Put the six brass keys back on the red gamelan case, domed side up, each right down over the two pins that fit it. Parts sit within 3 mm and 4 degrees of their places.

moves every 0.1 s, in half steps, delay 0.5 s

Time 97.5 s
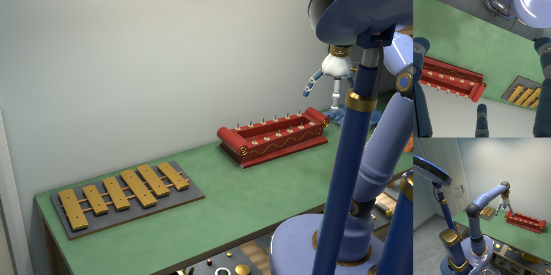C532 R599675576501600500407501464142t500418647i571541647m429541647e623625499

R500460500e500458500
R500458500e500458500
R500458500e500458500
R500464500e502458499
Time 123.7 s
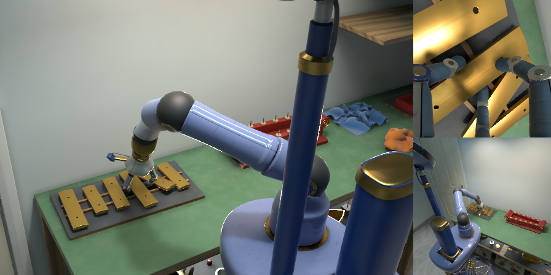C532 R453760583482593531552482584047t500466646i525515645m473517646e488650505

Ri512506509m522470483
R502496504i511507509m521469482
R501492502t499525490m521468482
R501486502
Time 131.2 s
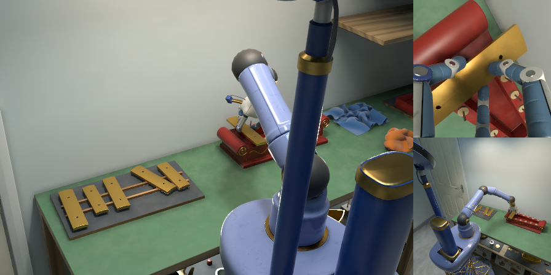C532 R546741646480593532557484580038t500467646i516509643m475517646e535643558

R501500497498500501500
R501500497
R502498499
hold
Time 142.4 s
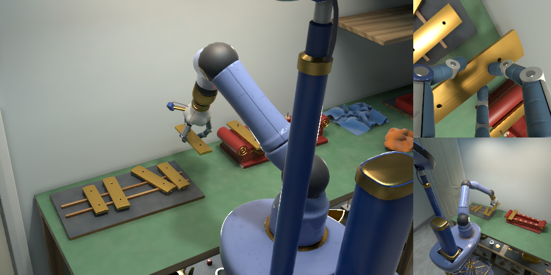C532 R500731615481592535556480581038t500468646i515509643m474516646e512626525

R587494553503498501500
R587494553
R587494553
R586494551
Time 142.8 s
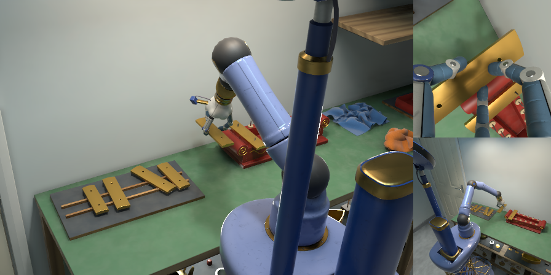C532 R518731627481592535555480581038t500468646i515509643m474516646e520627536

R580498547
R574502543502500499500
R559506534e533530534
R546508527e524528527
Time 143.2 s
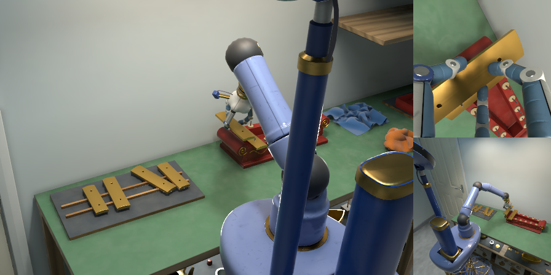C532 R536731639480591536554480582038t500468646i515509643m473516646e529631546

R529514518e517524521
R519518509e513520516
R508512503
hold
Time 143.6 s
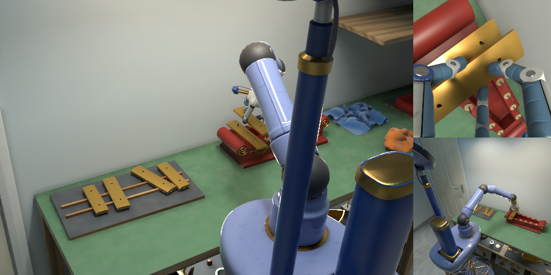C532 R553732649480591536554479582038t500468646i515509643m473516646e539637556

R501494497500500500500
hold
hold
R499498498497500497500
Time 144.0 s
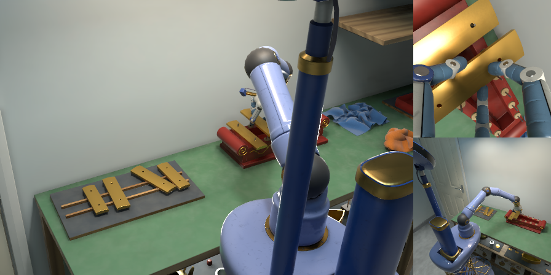C532 R558736653480591536554479582038t500468646i515509643m473516646e544643561

R498498496493500494500
R499502498
R499504498
R501506497
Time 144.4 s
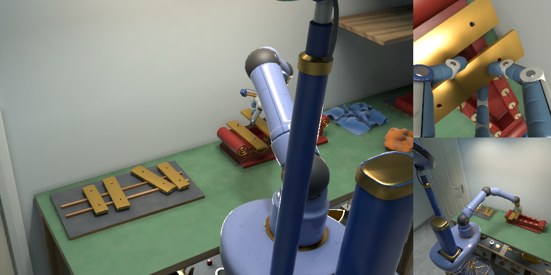C532 R559736653480591537554479582038t500468646i515509643m473516646e544644561

R501506497
R502508499
R502508499498500501500
R501506497497500503500
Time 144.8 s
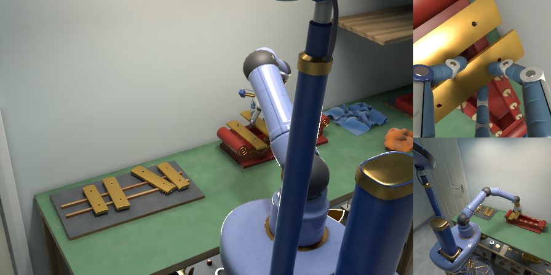C532 R558737653482592534554480582038t500468646i515509643m474516646e543645562

R501504497496500506500
R502504499493500509500
R503504501492500512500
R504506500492500512500
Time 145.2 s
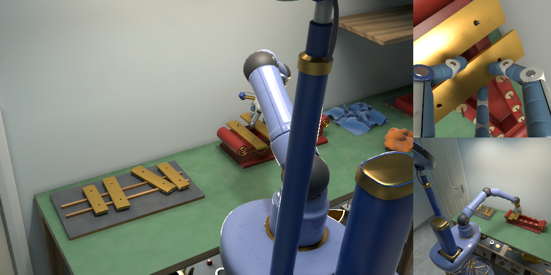C532 R558740653482592534554480582038t500468646i515509643m473516646e543646562

R504504498494500511500
R502502499497500508500
R502502499498500505500
R500502500
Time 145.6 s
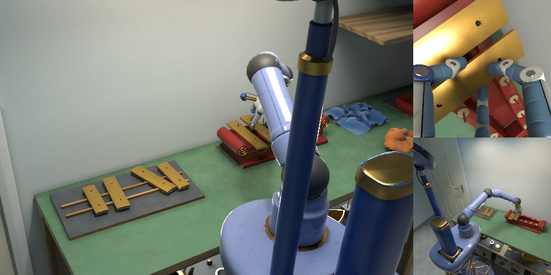C532 R558742653478592531554485583038t500468646i515509643m474516646e546648564

hold
hold
R502504499t499518493m518480489
R503502501t500505498m505494498
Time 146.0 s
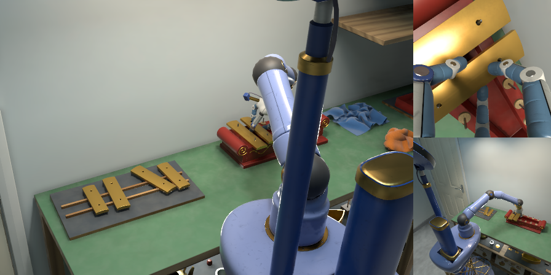C532 R559744653470591528555493583038t500468646i515509643m473516646e550651566

R503500501t500499500m499500500
R503496501t500498500i501501500m499500500
R502486499t500498500i502502500m499501500
R501474497t500501500i501501500m500499500
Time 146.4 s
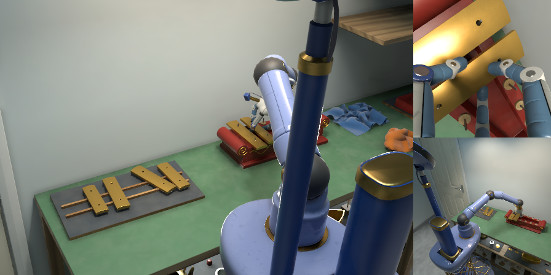C532 R559744653469591527555494583038t500469646i516509643m473517646e551652567

R493456494t500497500i505503501m497501500
R480446489t500495500i513508502m495502500
R452452472499496498500t500495500i514508502m496502500e460456471
R425470455498492496500i512507502e442454463
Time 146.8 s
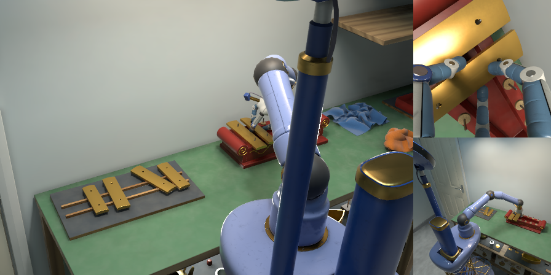C532 R559744653469591527556494583040t500467646i516509644m472518646e551652567

R408484445498492496500m499500500e437456457
R404492440496492495500
R403496438496490495500
R402496441496488495500
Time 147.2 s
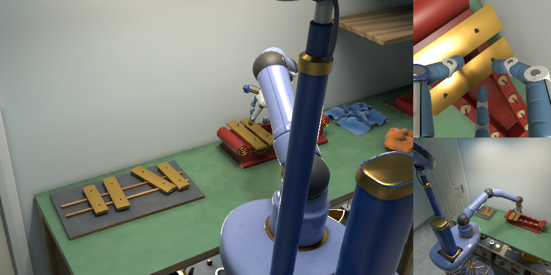C532 R556735651470591527555494583051t500463646i524514645m469519647e550647564

R402496441498488494500i501500500
R402498441498488494500e445482451
R402502441496488495500
R402504441496488495500
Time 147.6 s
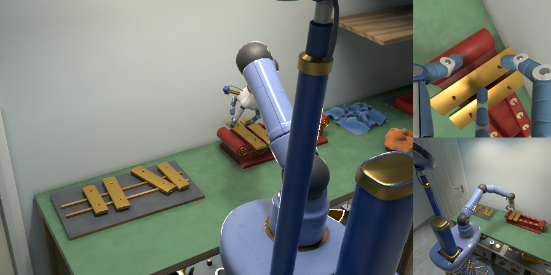C532 R537731639471592525550493586060t500462646i532519646m467519647e537637555

R402512441498490494500
R405522442498490494500
R407528441498488494500
R407532443498488494500e450518462
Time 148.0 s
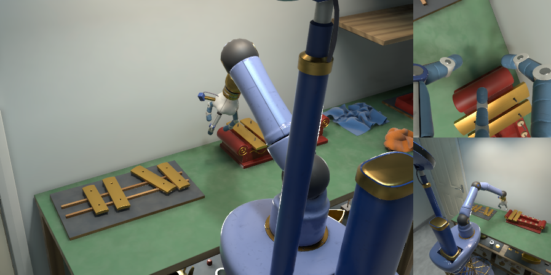C532 R516731626473594521542492590060t500462646i533519646m467519647e526631544

R407534441500490494500
R407534441500490496500
R412538443498490496500
R418542449498492496500
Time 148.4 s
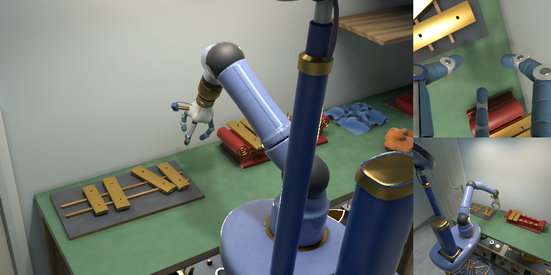C532 R496735614475595517534492594060t500462646i533519646m467519647e517630535

R436544461
R461540475500496500500
R482524488500498500500
hold
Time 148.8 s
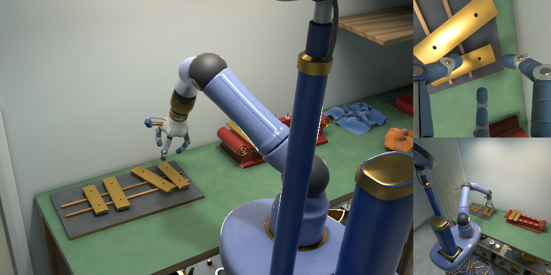C532 R476742601478596515526491596060t500462646i533519646m467519647e506634527

R500500500
hold
hold
hold
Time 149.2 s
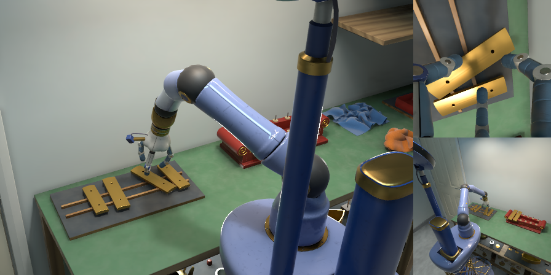C532 R464751594479597514523491597060t500462646i533519646m467519647e500641523

R500516500506500504500e497502499
R500530500514498507500e501500502
R499534498516498508500e506498508
R502530499514500507500
R502526499
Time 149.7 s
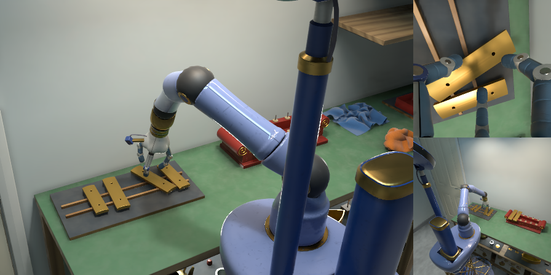C532 R464751594479597514523491597060t500462646i533519646m467519647e499641523

R502520499
R500510500
hold
Rm496501501
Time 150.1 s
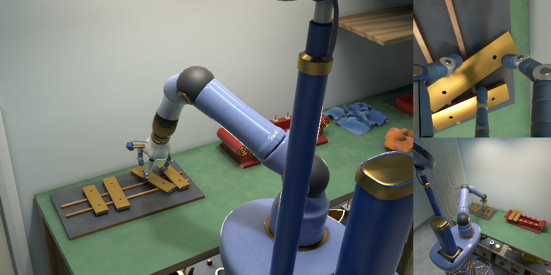C532 R464756594475595521522485596060t500462646i533519646m467519647e499641524

Rt500502501i498499501m500499501
Rt500504500i496498500m503498500
Rt500504500m503497500
Rt500505500i495497500
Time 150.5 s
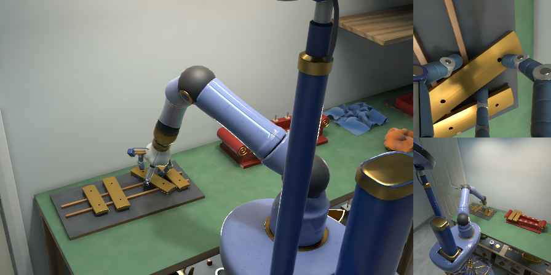C532 R464760594474593524523482596059t500462646i533519646m470518646e500642525

Rt500502500i497499500
Rt500505499i494496498m505496498
Ri495497498
Rt500507498i494496498m507495498
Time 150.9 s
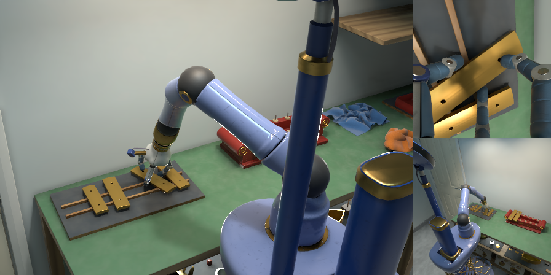C532 R464760594474594524523482596056t500463647i532518647m471518646e500642525

Rt500507498i495497499m507494498
Rt500508498i495497499m508494498
Rt500509498i495498499m509493498
Rt500511497i495498498m510492496
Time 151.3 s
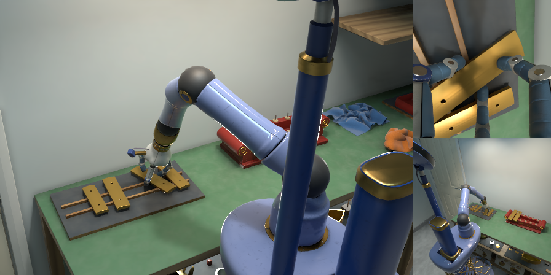C532 R464760594474594524523482596049t500465647i527516646m473517646e500642525

Rt500512497i496498498m512490495
Rt500513496i496497498m513489494
R499496503t500514496m514487494
R499492503
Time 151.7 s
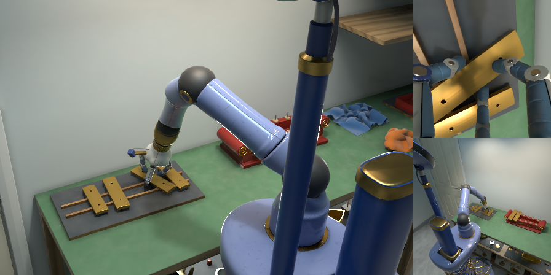C532 R464760594474594524523482596043t500466646i521512644m474517646e500642526

R499486503t500516495i497498499m515485492
R500478500i494497497
R500474500t500517494i493497497m516484491
R500476500t500518494m517482491
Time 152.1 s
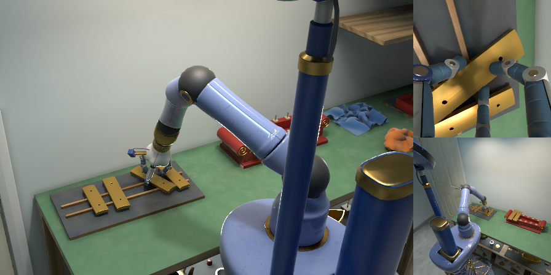C532 R464760593474594523523483596039t500467646i517510643m475517646e500642526

Rt500519493i498499499m518481489
R504490498t500520492i499499500m519480488
Rm519478487
Rt500521492i499499500m520477487
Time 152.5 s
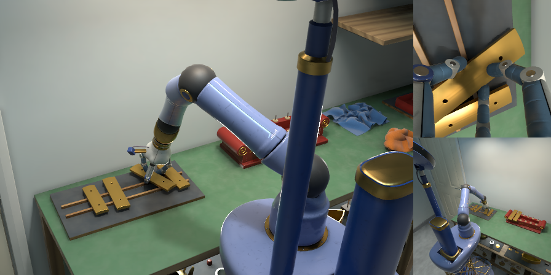C532 R464759594473593524523482596036t500468646i514508641m476517646e500641525

Rt500522491i498498499m521476486
hold
R499490498
R499482498i500500501m520475485
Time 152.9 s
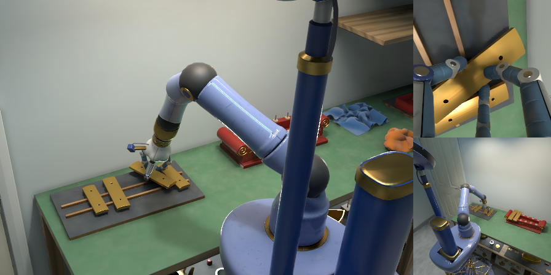C532 R464756594473593524523482596032t500468646i509506639m477517646e501640524

R502472499
R502466499i501501501m519475485
R510458502
R522450511i502502501m519474485
R540448524500504500500
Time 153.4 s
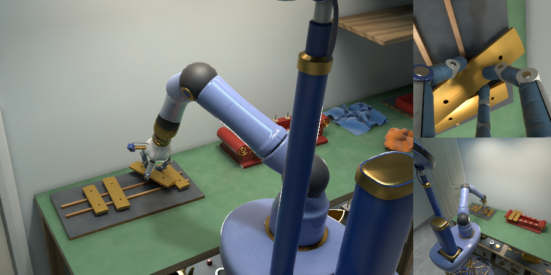C532 R464755594473593524523482596031t500468646i508505639m477517646e501639524

R559456534500506500500
R574464543500508500500i502502502m519473485e527480517
R580470547500508500500
R583474548499508498500
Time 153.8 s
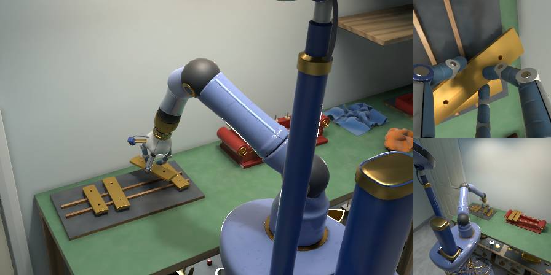C532 R465748594473593524523482596031t500468646i508505639m477517646e502636522

R585474549499508498500
R585476549500510500500
R584476547500510500500
R584476547500510500500e529498529
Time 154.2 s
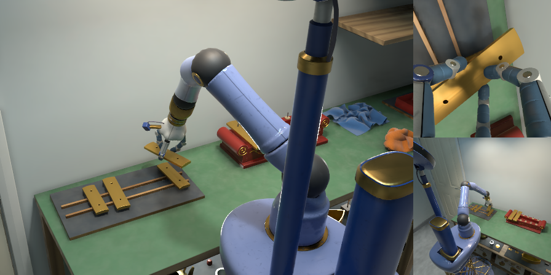C532 R478740602474593525527482594032t500468646i509506640m476517646e508630523

R585478549500510500500e527502530
R585482549500510500500e529506533
R585484549500510500500i502500501e530508535
R585488549500510500500
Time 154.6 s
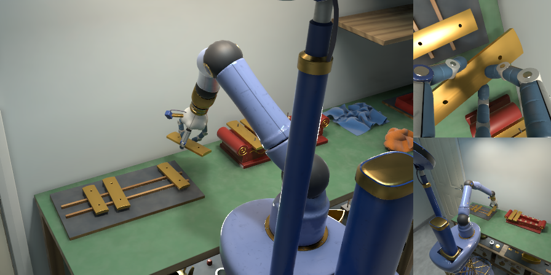C532 R496735613476593527534482592033t500468646i510507641m476516646e515627530

R585490549502510499500
R585494549502512499500
R587494548500512500500
R587496548500510500500
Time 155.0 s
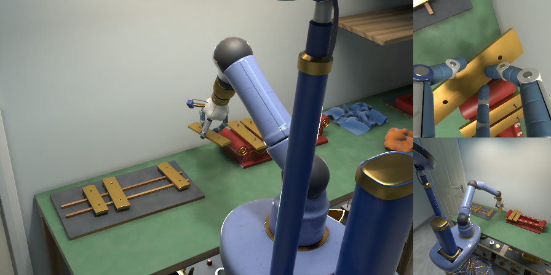C532 R511732622477593528539483590033t500468646i510507641m476516646e522627537

R585494549502508499500e535530542
R585496549502508499500
R584496547502508499500
R584496547500508500500
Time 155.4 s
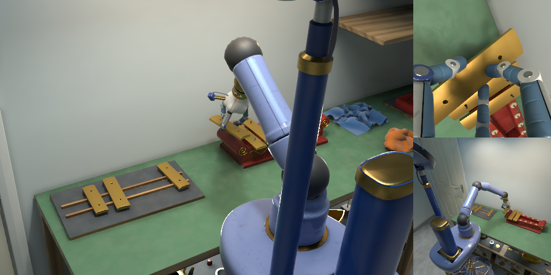C532 R532731635479593530547482586033t500468646i511507642m476516646e529630545

R579496545500508500500
R568500539502506499500
R556504531502504499500
R541508522
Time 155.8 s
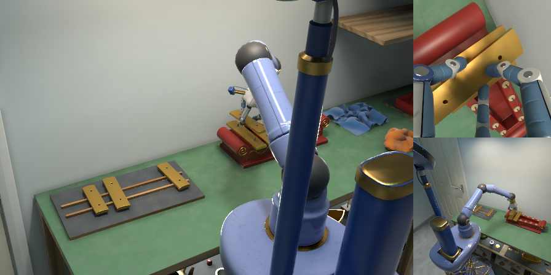C532 R550731646481593532553482583034t500468646i512507642m476516646e537637554

R530514516
R517512510
R508504503
R502496499
